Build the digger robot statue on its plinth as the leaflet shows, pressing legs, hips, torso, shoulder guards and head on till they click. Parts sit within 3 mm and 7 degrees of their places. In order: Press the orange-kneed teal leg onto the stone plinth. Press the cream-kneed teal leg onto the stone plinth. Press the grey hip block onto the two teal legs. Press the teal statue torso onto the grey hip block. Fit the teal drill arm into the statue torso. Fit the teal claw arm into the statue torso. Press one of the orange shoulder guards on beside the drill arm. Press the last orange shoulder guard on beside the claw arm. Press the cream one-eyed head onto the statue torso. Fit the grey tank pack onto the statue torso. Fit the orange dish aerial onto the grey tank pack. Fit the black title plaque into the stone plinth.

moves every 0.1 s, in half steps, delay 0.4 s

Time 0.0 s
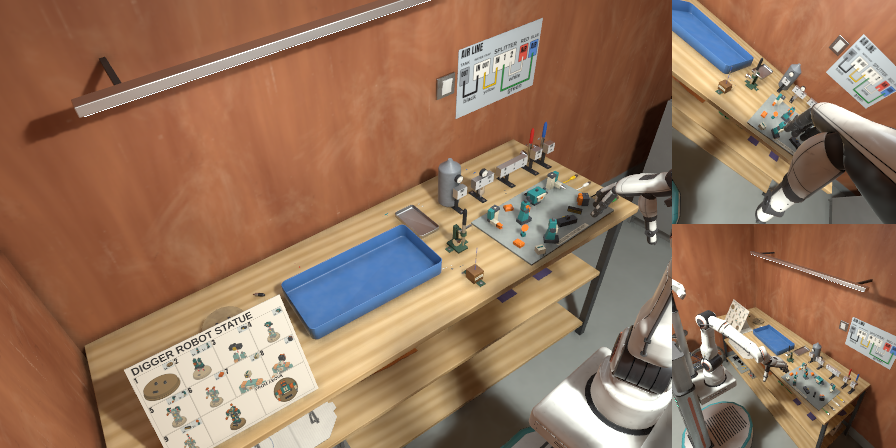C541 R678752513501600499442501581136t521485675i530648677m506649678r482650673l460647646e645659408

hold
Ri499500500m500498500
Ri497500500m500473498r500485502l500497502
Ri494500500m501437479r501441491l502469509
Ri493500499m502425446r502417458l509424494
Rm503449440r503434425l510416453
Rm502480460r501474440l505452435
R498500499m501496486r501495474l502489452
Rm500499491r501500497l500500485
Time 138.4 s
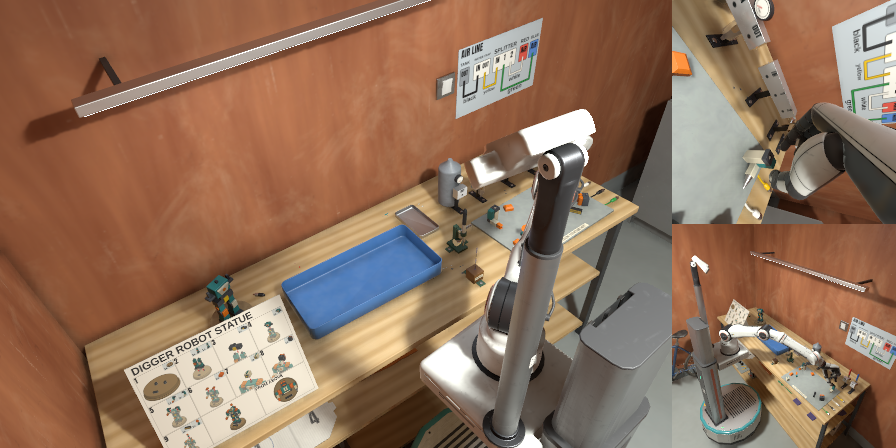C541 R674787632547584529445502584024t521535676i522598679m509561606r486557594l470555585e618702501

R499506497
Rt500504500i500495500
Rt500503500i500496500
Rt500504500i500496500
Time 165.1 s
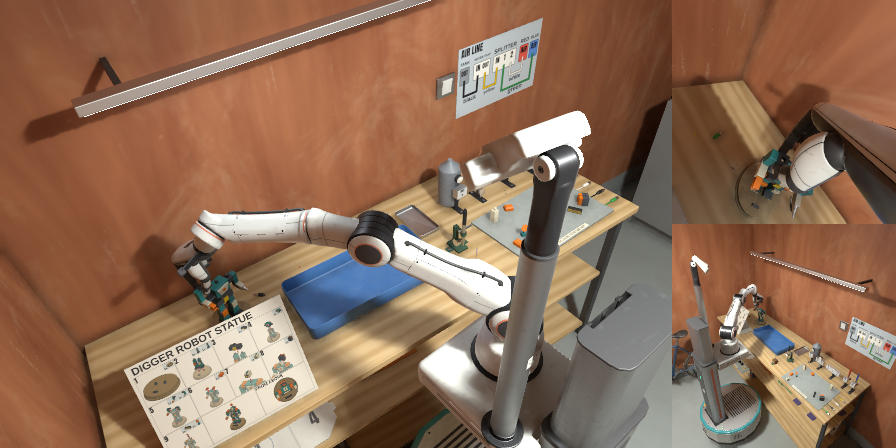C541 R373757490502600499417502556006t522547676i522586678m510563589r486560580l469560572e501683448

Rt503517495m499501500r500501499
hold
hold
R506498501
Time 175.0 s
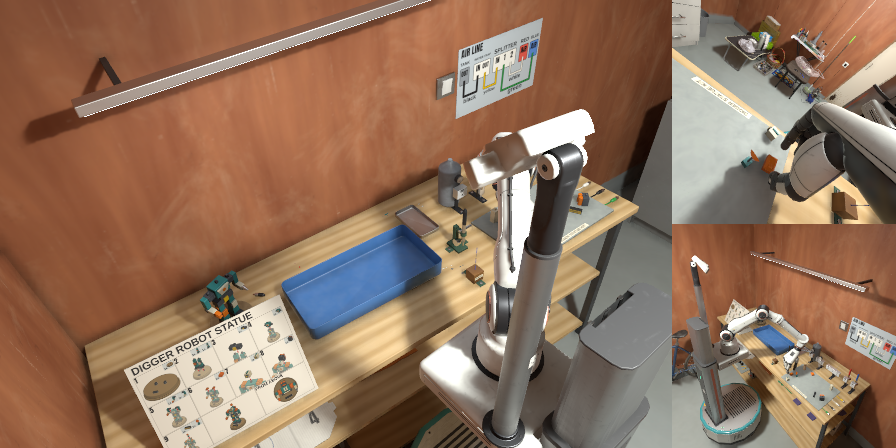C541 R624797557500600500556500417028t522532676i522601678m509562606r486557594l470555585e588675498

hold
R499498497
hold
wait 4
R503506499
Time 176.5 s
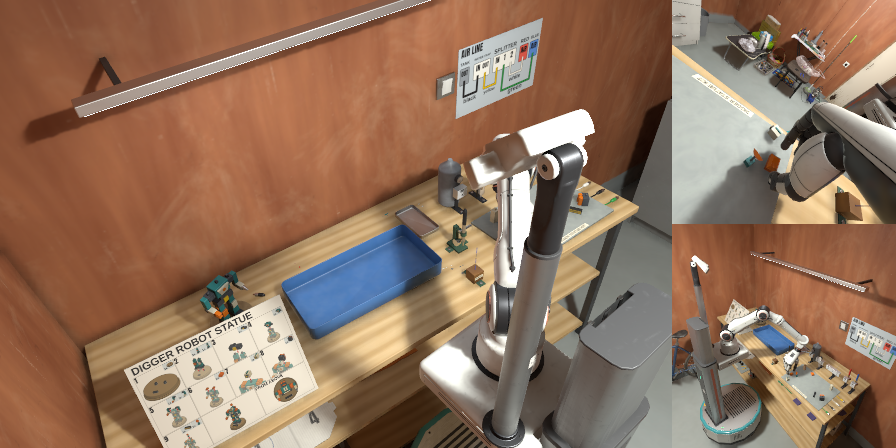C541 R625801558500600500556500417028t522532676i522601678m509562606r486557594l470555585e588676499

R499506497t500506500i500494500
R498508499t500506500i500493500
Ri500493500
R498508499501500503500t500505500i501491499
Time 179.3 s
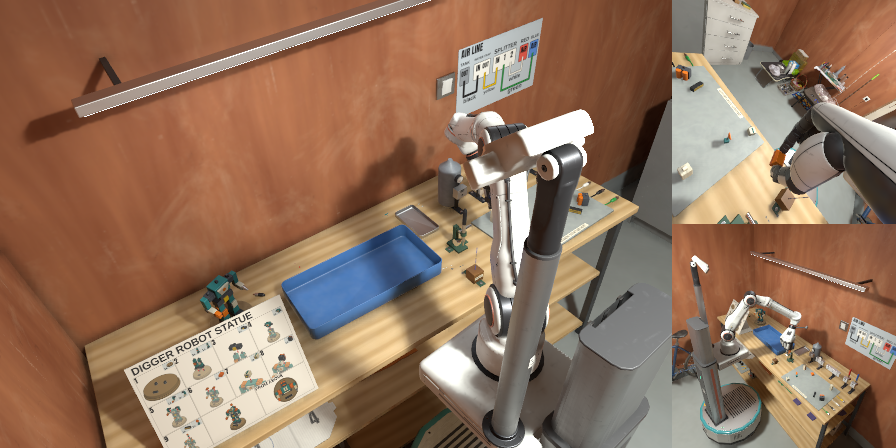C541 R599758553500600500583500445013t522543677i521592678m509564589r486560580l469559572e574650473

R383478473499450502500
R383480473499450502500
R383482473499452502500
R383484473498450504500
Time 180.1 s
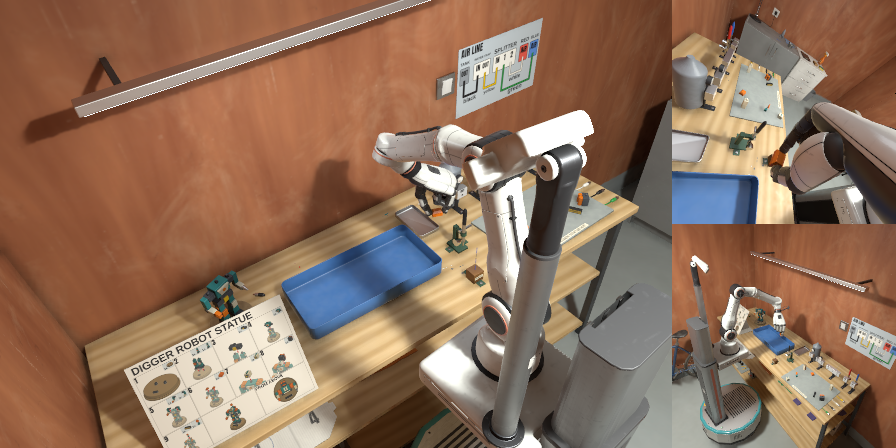C541 R548747542502600500599498516013t522543677i521592678m509564589r486560580l469559572e562642450

R382490475500450504500
R380492474498448504500
R382494475498448504500
R382494475500450504500
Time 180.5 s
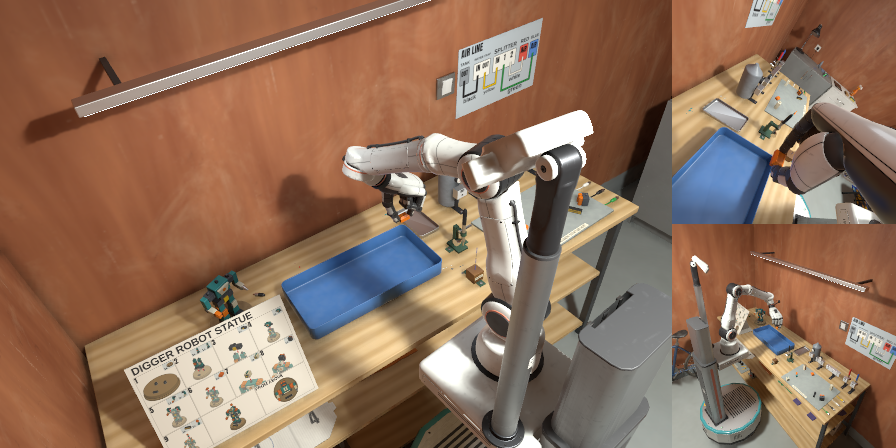C541 R521744536502600500585498552013t522543677i521592678m509564589r486560580l469559572e559641445

R381494477500450504500
R381498477500448504500
R384498476500450504500
R382498475500450504500
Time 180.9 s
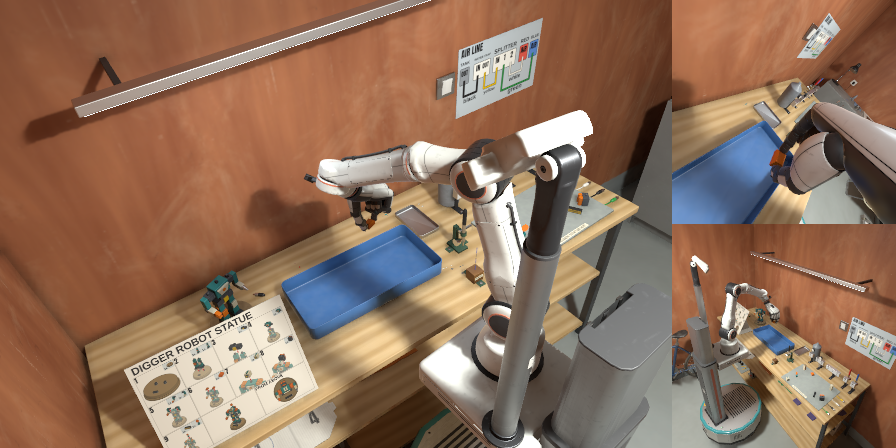C541 R495742531502600500559499581013t522543677i521592678m509564589r486560580l469559572e555641443

R381498477500448504500
R381502477498448506500
R381504477498450506500
R381504477499450506500
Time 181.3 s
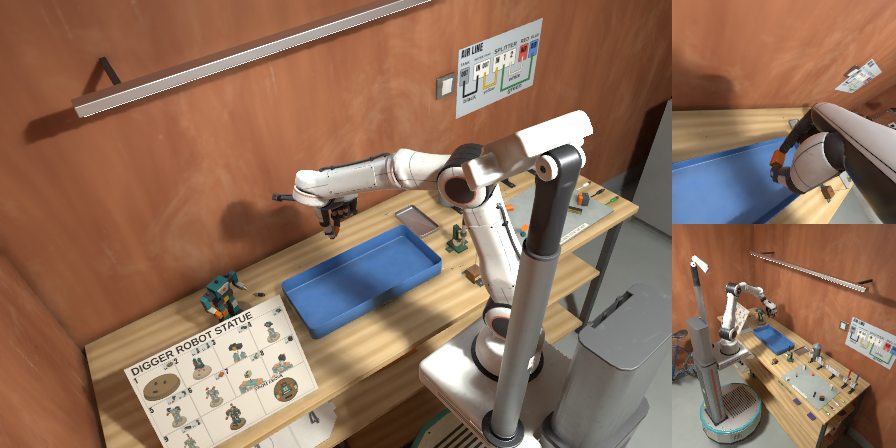C541 R469742525502600501525499597013t522543677i521592678m509564589r486560580l469559572e548643443

R383504478499450506500
R383506478499450506500
R385510479500450504500
R383514478499450506500
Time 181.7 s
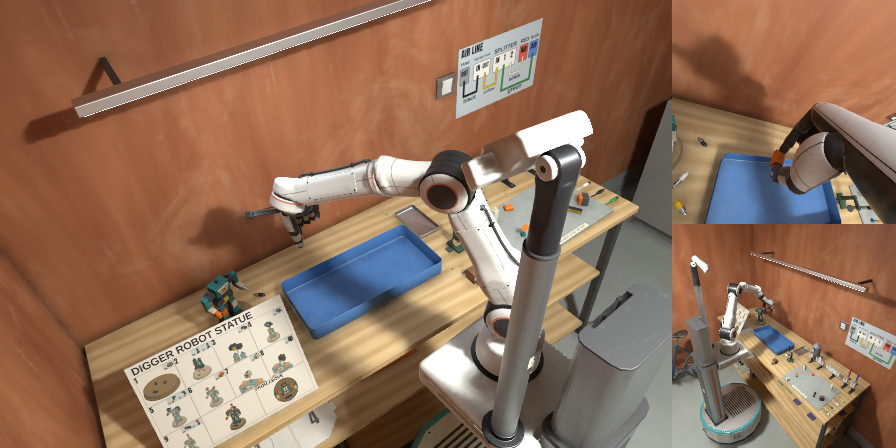C541 R442743520503600500486500599013t522543677i521592678m509564589r486560580l469559572e539647444

R385518479499450506500
R396522483499454506500
R410526485499462506500
R430528490499470508500
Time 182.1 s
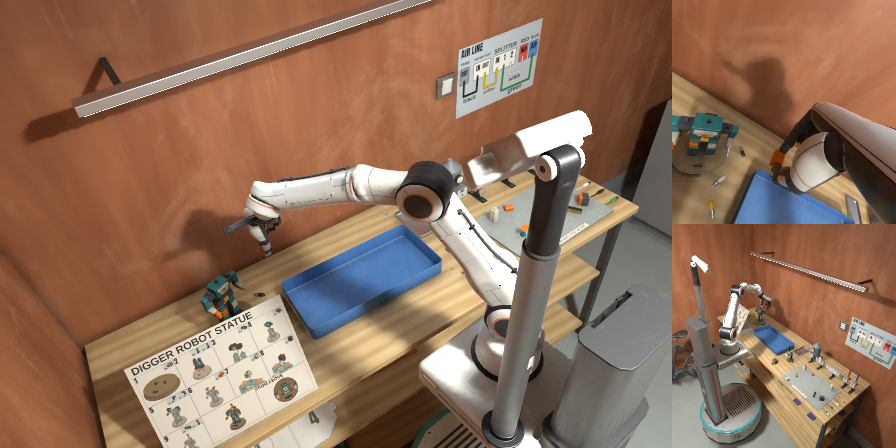C541 R416745514503600500450501587013t522543677i521592678m509564589r486560580l469559572e527655448

R450532494499480508500
R478528501499490506500
R495520502
R502508505
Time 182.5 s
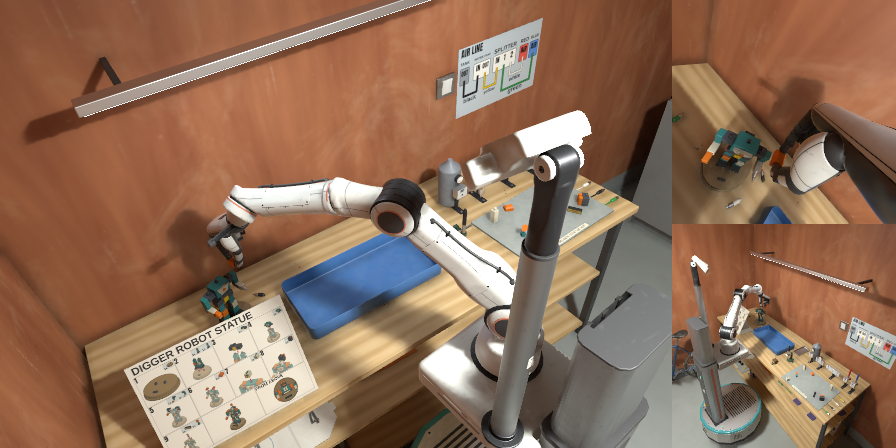C541 R393750509503600501424502565013t522543677i521592678m509564589r486560580l469559572e514668452

hold
hold
hold
hold
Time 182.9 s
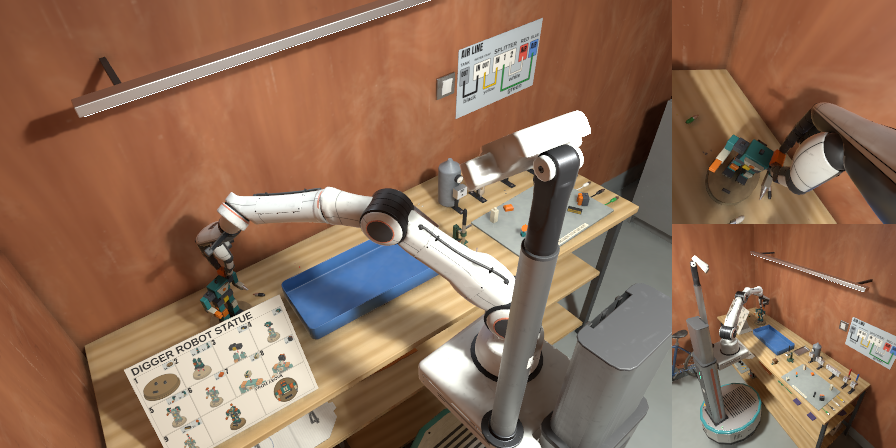C541 R386756508501600501418500557013t522543677i521592678m509564589r486560580l469559572e510674454

hold
R504496500
R506496502
R506496502
hold
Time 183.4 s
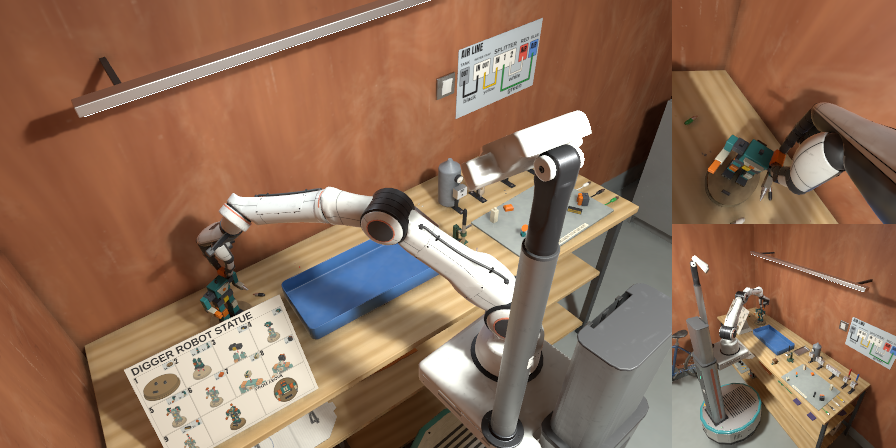C541 R386757508500600501418500557013t522543677i521592678m509564589r486560580l469559572e510674454

hold
hold
hold
hold
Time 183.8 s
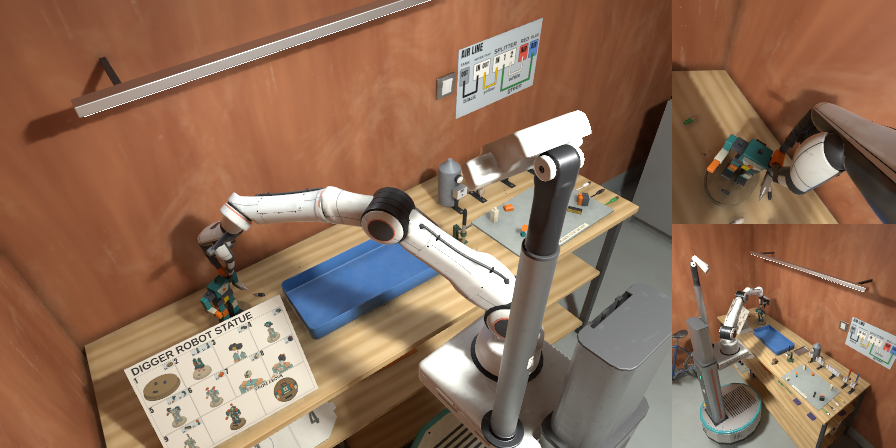C541 R386757509500600500418500557013t522543677i521592678m509564589r486560580l469559572e510673454

R504500500
R504502502497500497500
R504504502
R503506503497500497500
R504504502
R504502502
R503504499
R503508499
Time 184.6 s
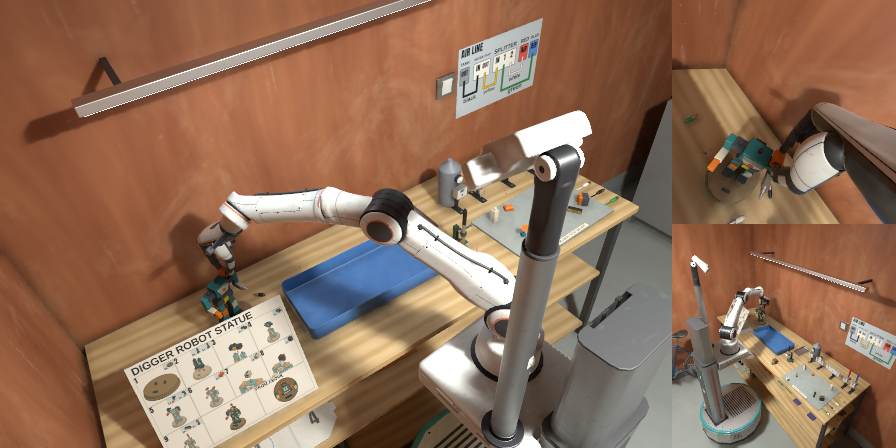C541 R386758509501600499418502557013t522543677i521592678m509564589r486560580l469559572e510675455

R503508499
R504506500
R504504500
hold
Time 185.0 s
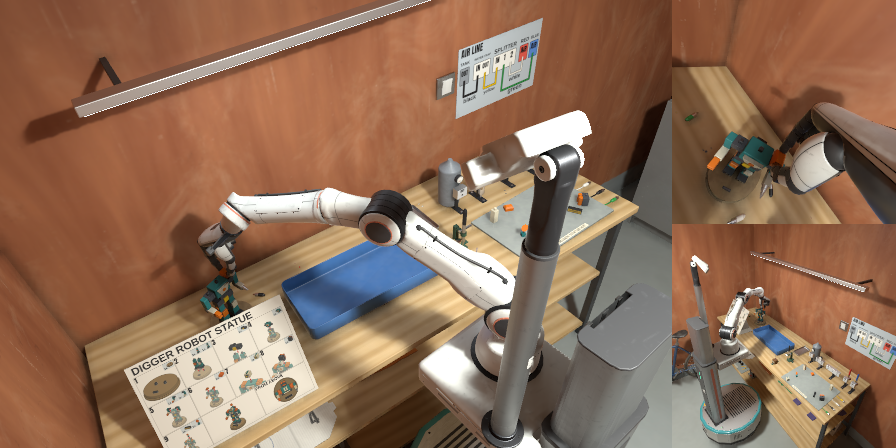C541 R386759509502600498418503557013t522543677i521592678m509564589r486560580l469559572e509676455

R503498499
hold
hold
hold
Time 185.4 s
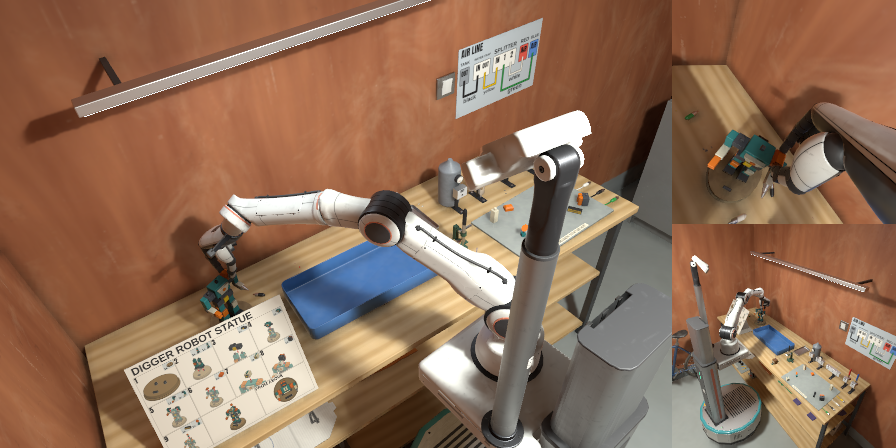C541 R386761509502600498418503557013t522543677i521592678m509564589r486560580l469559572e509676455

hold
R503496497
hold
hold
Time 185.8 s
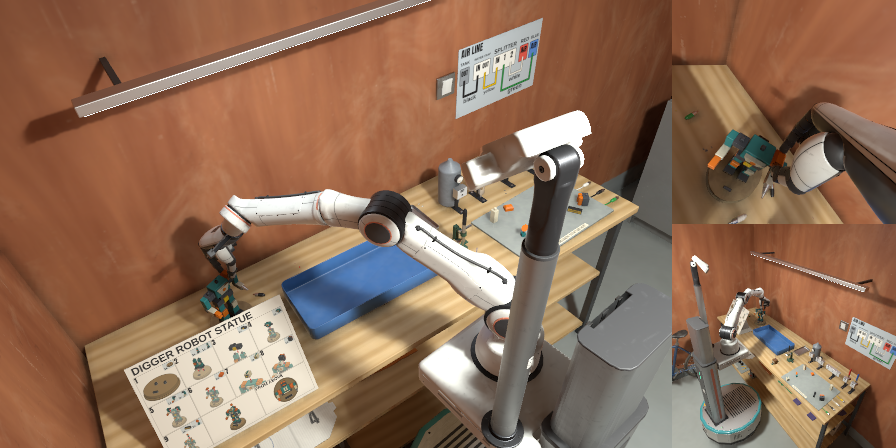C541 R386761509502600499418503557013t522543677i521592678m509564589r486560580l469559572e509676455

hold
Rt502516496i502484496m500500502r500500501l501499502
R503500499t503526492i504474492
R503502499t504530490i505470490m500500501l501500501
R504504500i505469489m500500499r499501499l500501499
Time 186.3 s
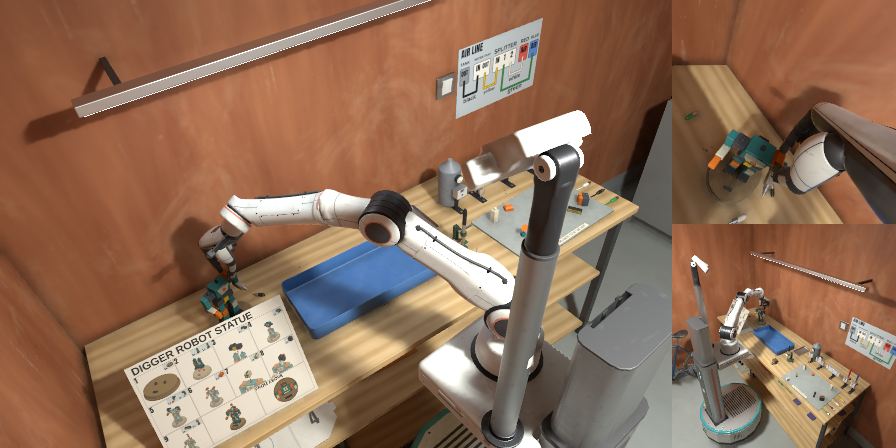C541 R386761509502600499418503557013t522544677i521592678m509564589r486560580l469559572e509676455

R504506500t504530489
R503510499m500501499
R503514499r500501499
R503516497
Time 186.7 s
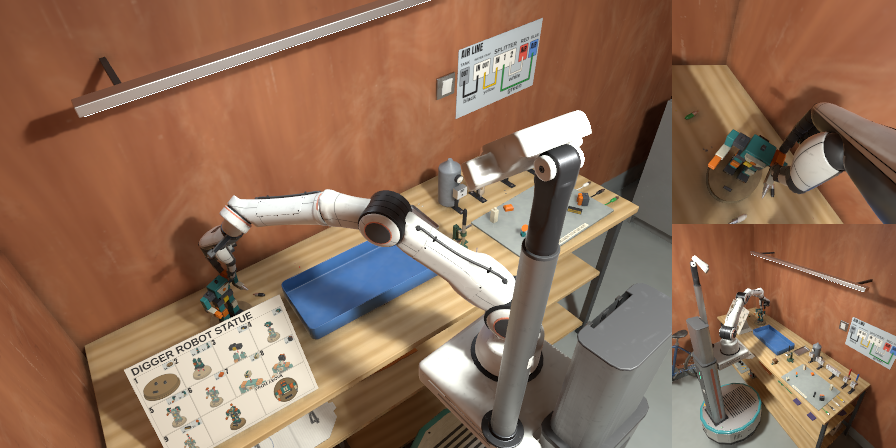C541 R386761509502600499418503557011t522545676i521591678m509563590r486560581l469559573e509676455

R503518497
R503520497
R505522498
hold
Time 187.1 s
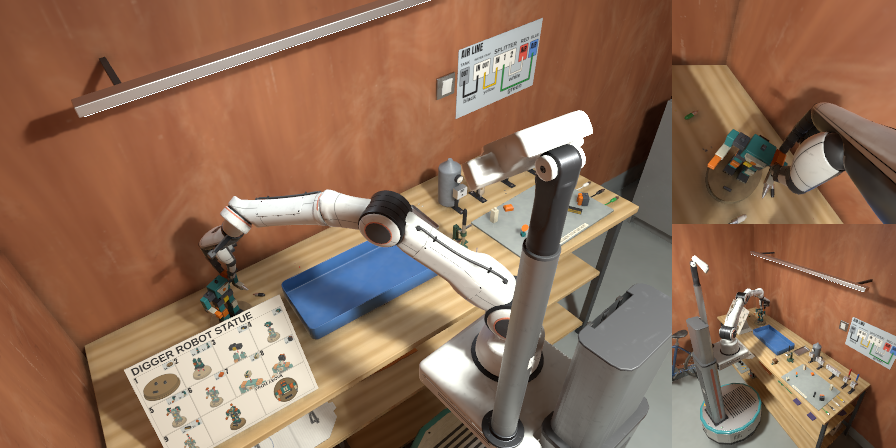C541 R386762509502600499418502557011t522545676i521591678m509564589r485561580l469560572e509676455

R503518497499500497500
hold
hold
hold
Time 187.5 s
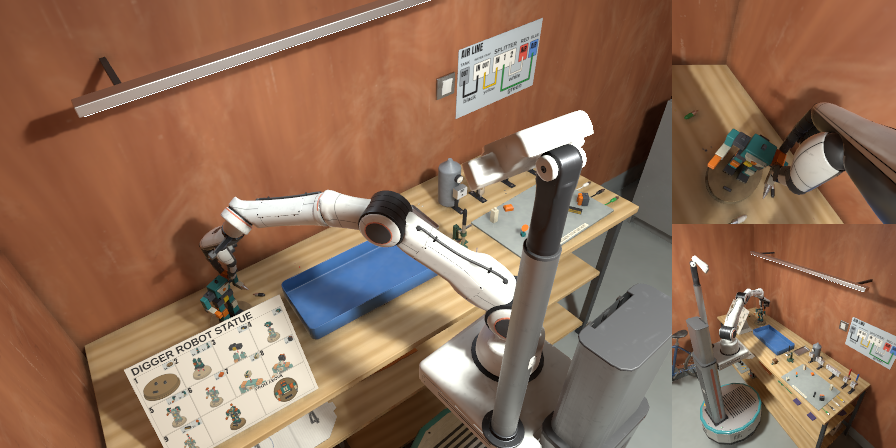C541 R386762509502600499418502557012t522545676i521591678m509564589r486561580l469560572e509677456

R503512497
R503506497
R503500497
R503494497
hold
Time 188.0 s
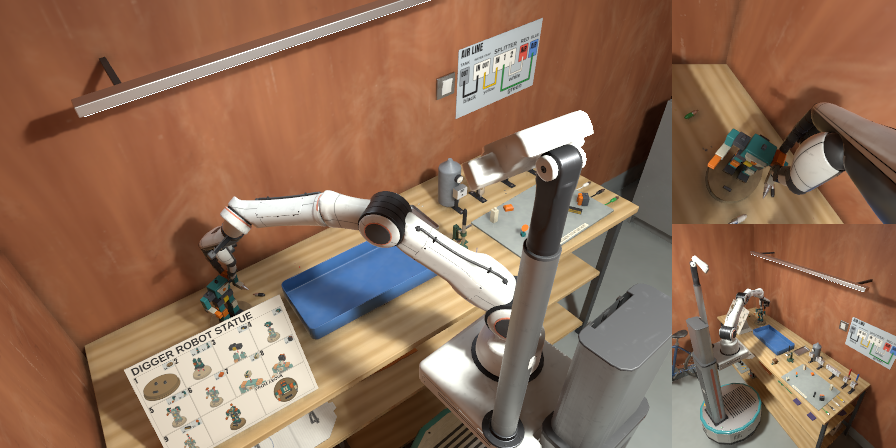C541 R386762509502600499418503557012t522544676i521591678m509564589r486561580l469560572e508677456

R505496498
hold
hold
R503496499
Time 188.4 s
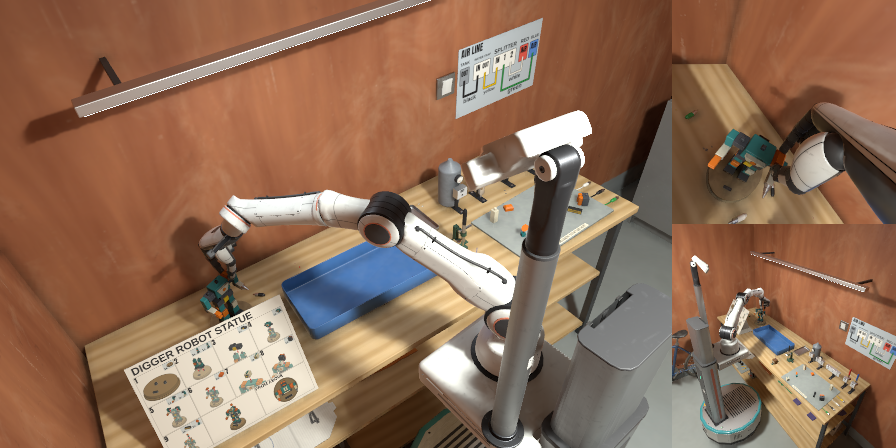C541 R386762509503600498418503557011t522545676i521591678m509564589r486561580l469560572e508677456

R503494499
hold
hold
hold
R503496499t503527491
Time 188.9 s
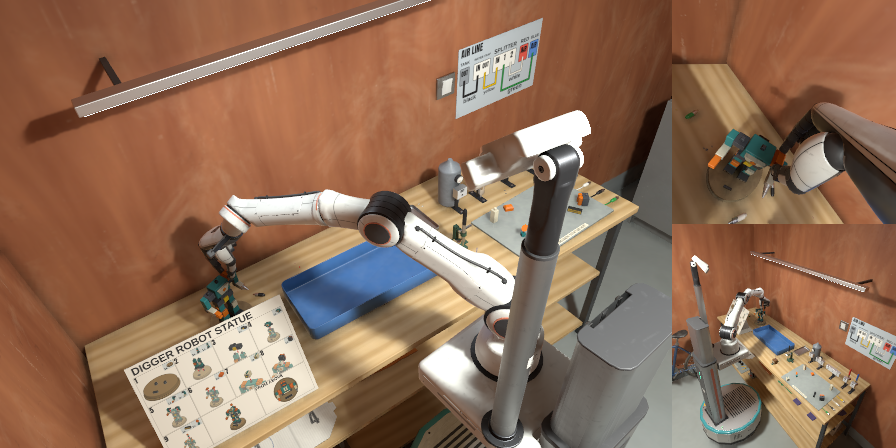C541 R386762509503600498418504557011t522546676i521591678m509564589r486561580l469560572e508677456

hold
R503496499t503523493i504473491
Rt503518495i504478493m500500501
Rt502510497i502490497m500499503r500499501l501499502
Rt499500500i500498500m500499504r500498503l501498503
Rt498495501i499503501m500499505r500498504l501498504
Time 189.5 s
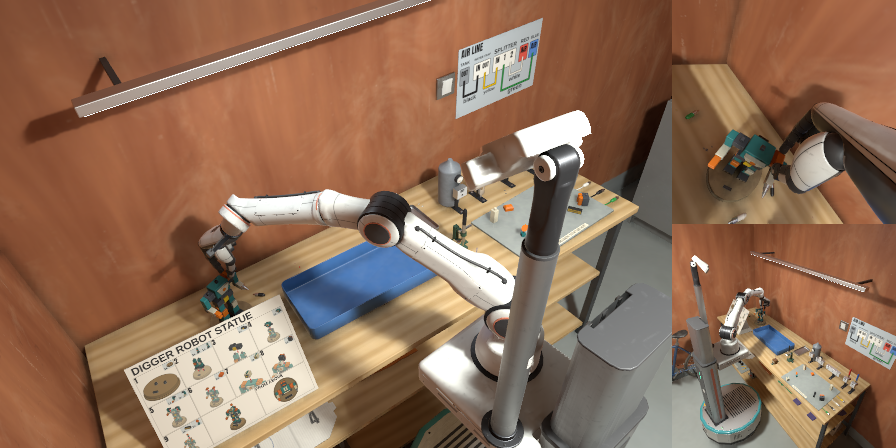C541 R386761509503600498418504557008t522548676i521590678m509564589r486561580l469560572e508677456

Rt499495501m500499506r500499505l501499504
Rm500499505r500499504l501499504
hold
Rm500500502r500499502
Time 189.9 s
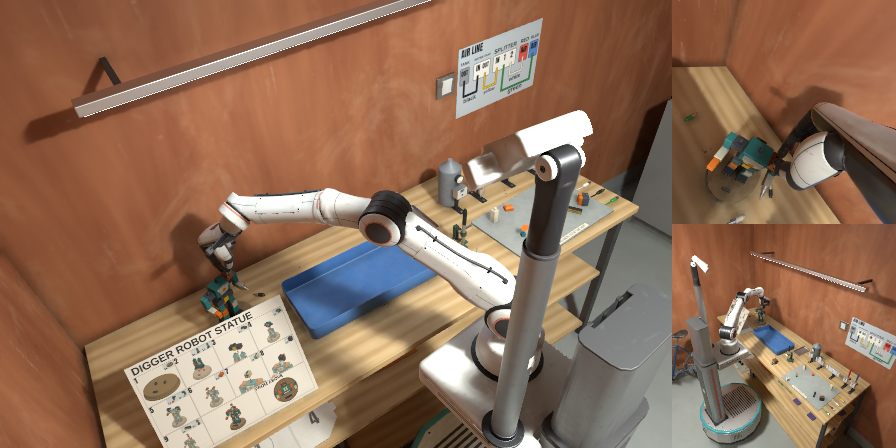C541 R386759509502600499418503557000t523556674i523580676m509563591r486560581l469558574e509676455

hold
hold
R505506498m499500501l501500501
R505498498
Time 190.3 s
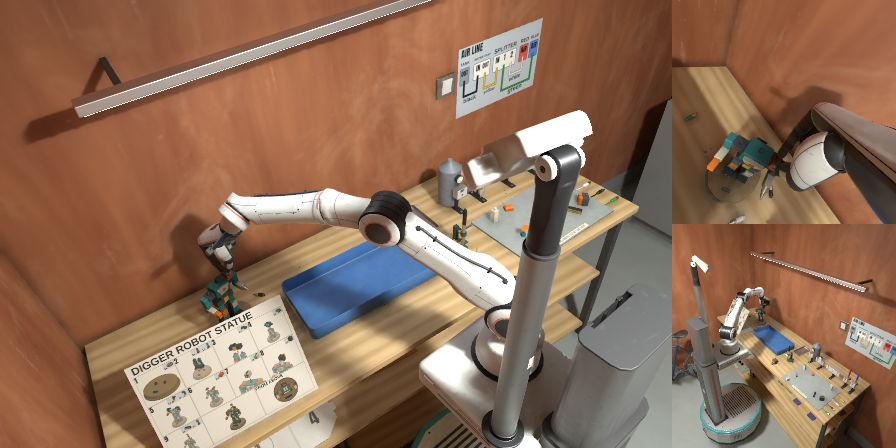C541 R386759509502600499418502557000t523555674i523581676m509562598r486558587l470556579e509676455

R504492500500500500500
R503488499t500501500i500499500m500500499r500500499l500500499
R503482499t500502500i500498500m500501497r500501498l500501498
R503482499t500504499i500497499m500500496r500501496l500501497
Rt499497502i499503502m500500508r500499507l501499506
Rt499499502i499502502
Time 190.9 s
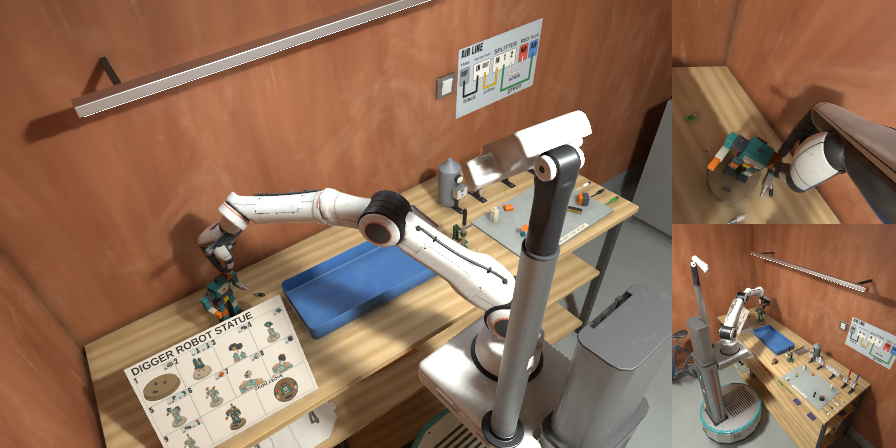C541 R386759509503600499418503557000t522551675i523582676m509562599r486558588l470556580e509676455

Ri500500502r500499506
R503496499t500504500i501496500l500500501
Rt500505500i501494500
R504496502499498502500i500494500
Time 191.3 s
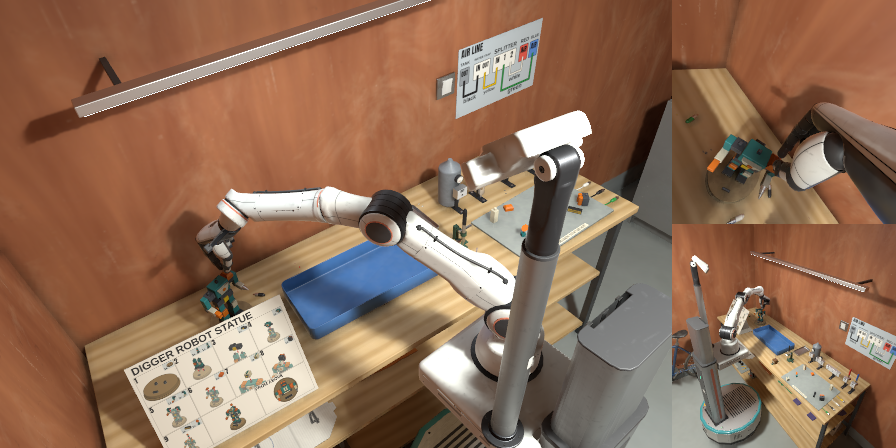C541 R386756509502600499418503557000t522553675i523581677m509561599r486558588l470557579e509676455

R504498502498498504500t500504500i500495500
R504498502497498503500t500504500i500496500
Rt500503499i501495498m500500499l500500499
R504500502t501508498i502490497m500500496r500501496l500500497
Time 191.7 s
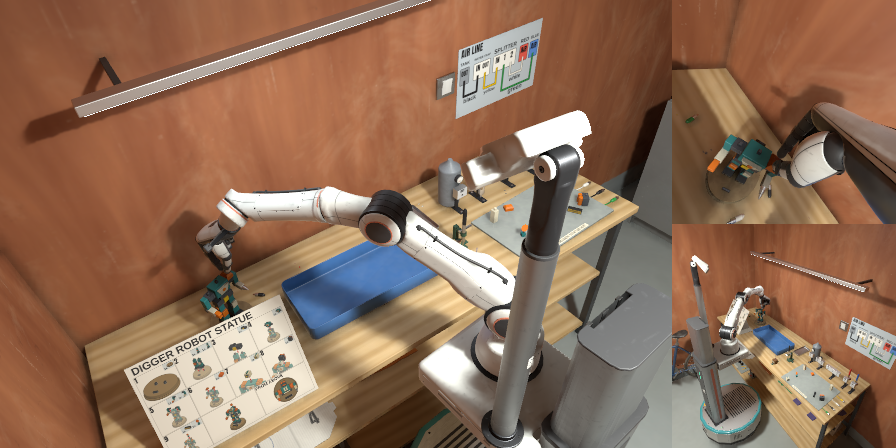C541 R386756509503600499418503557000t521554676i523579678m509562606r486557594l470556585e509676455

R503504499t500505498i501494498m500499495r500500496l501500496
R503506499t500504499m500500495r500500496l501501496
R503506499m500500496r500501496l501501497
R504506500i501496499m500501496l500501497
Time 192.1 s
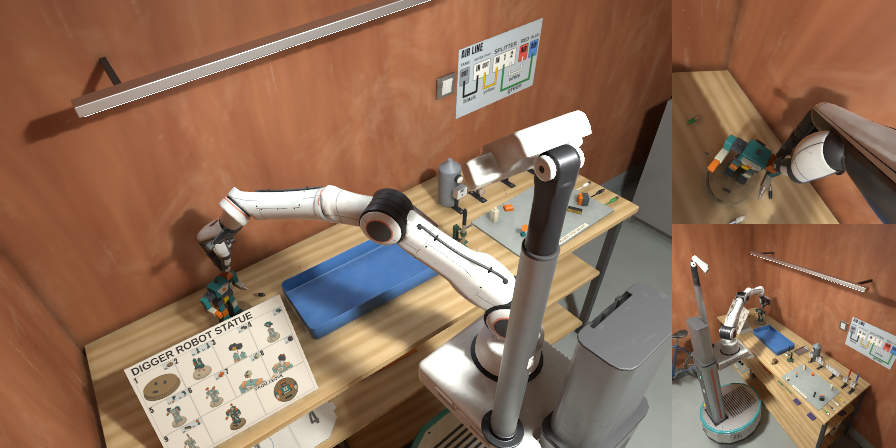C541 R386756509501600497417503556000t521557677i523575679m509562606r486557594l470556584e510675456

R504504500
hold
Rt500503498
hold
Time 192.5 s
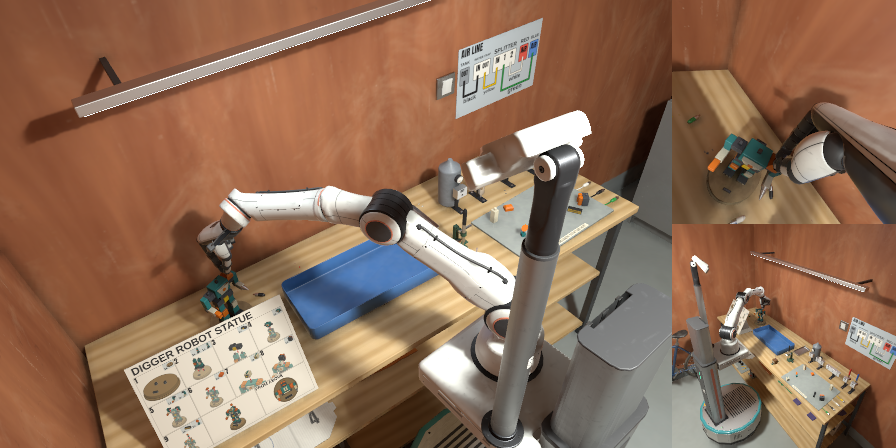C541 R386758509501600497417503556000t521557677i523574678m509562599r486557588l470556580e509676456

hold
R503502497
R503504497
R503506497
R505508498
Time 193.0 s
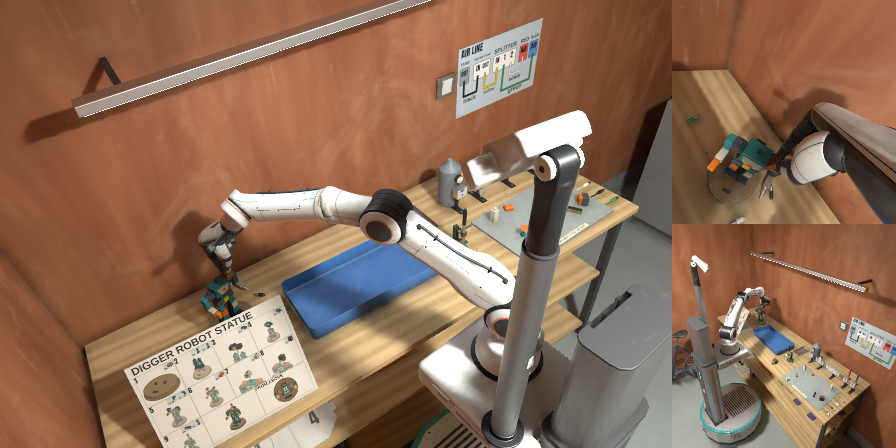C541 R386758509501600497417502556000t521557676i524575679m509563597r486558586l470557578e509676456

R505512498
R505514498
R505518498t501507499i501494498m500500501
R505522498i501493498m500500502r499500501l500500501
R506524496l500500502
R506528496m500500502r500500502
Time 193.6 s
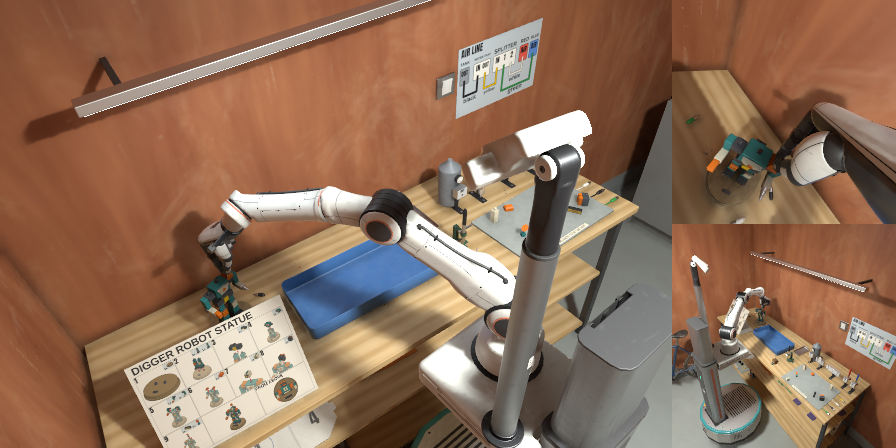C541 R386758510500600498417502556000t521556676i524574679m509562597r486558586l470557578e509676456

R505530498t501508498l501499501
hold
hold
hold
hold
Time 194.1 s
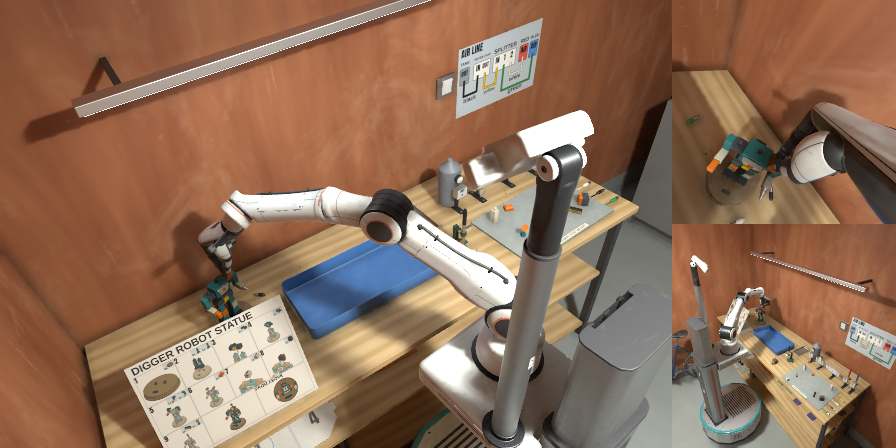C541 R386758510500600498417501556000t521556677i524574679m509562599r486558588l469557580e509676456

Rl500500501
Rm500499501
hold
hold
hold
R505528498
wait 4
R505518498
R506508496
R505500498
R505492498
R505490498
Rt500505499i500496499r500500501
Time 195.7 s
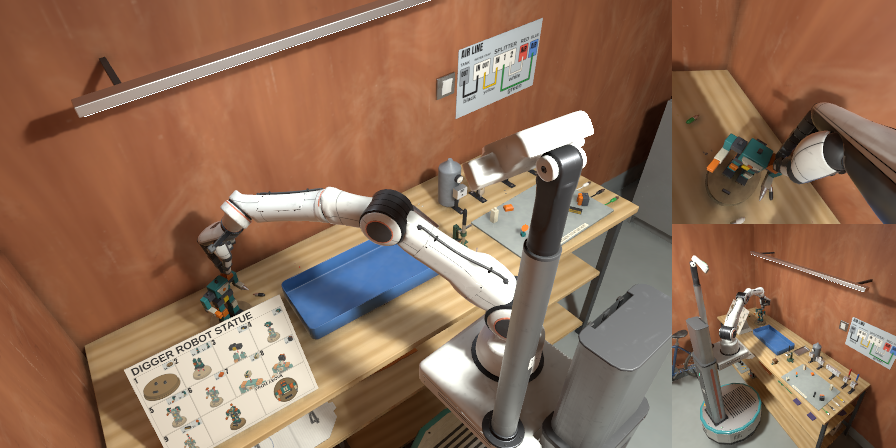C541 R386758509500600497417502556000t521557677i524574679m509562600r486558589l469556581e509676456

R503496499m500500501l501500501
Rm500500502r500500502
Rt501505499i501497499l501500502
Rm500500502r500499502
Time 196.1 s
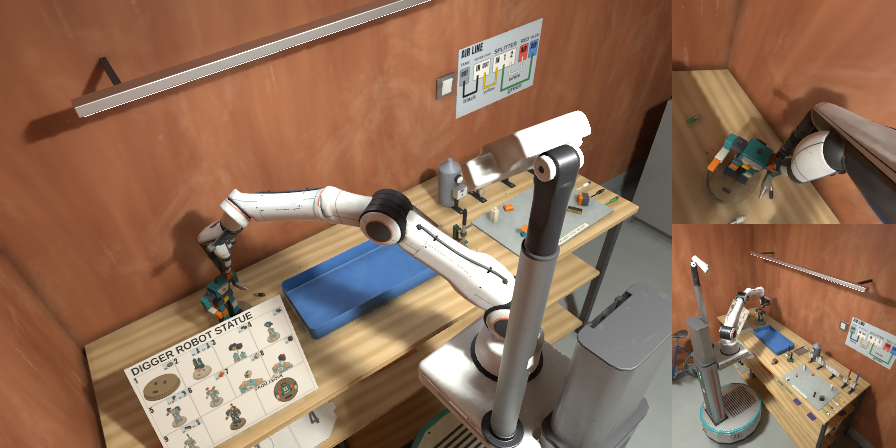C541 R386758509501600497417503556000t521557677i524574679m509562600r486558589l469556581e510676456

Ri500498499
Rt500504499i499500500m500500502r500500502l500500501
R503496499t500503499i500501500
R503494499i500501500
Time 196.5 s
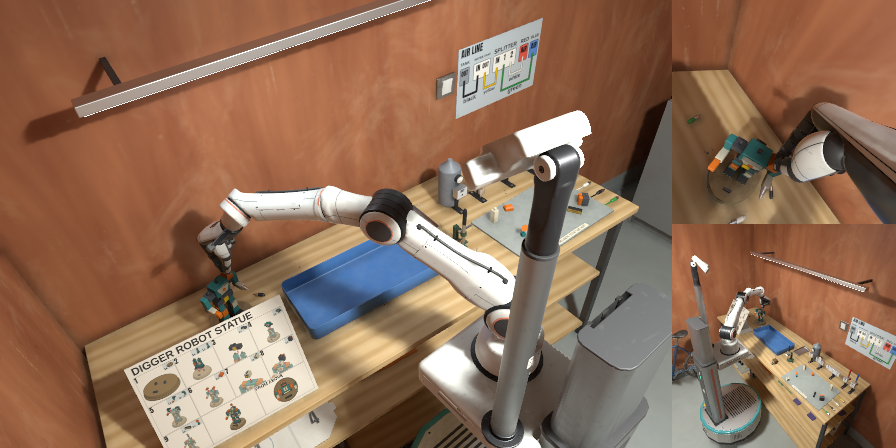C541 R386757509501600497417503556000t521556678i524573678m509561602r486558591l470556583e510675456

Rm500500501l500500501
hold
hold
Ri500502500
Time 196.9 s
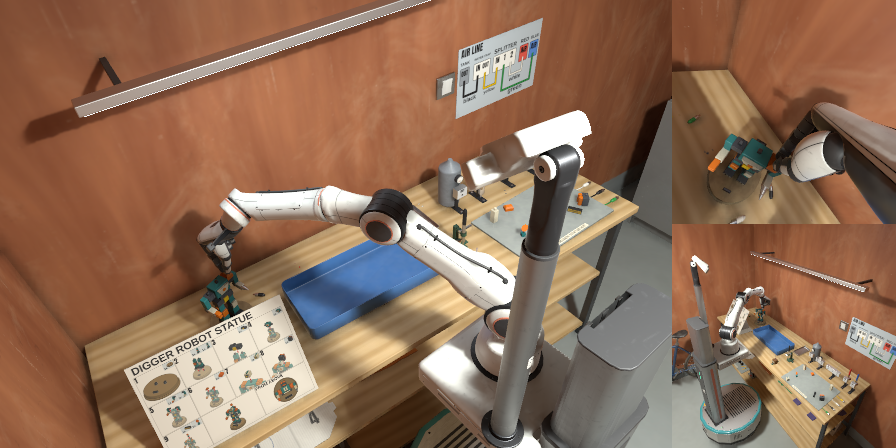C541 R386757509501600497417503556000t521556678i524573678m509561604r486558593l470556584e510675456

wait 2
R504496500t500503498
R504494500
Rt500503499
Rt500505499i500502500
Rm500500499l501500499
Rt501504499i500503501
